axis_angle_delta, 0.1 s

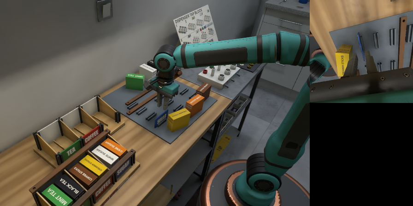R 508 194 112, 0 0 -100, 100 1 0, 20. Camera 20 881 780, 48 -62 -62, -77 -64 5

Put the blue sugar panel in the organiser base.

position: 0.0 0.0 -3.5
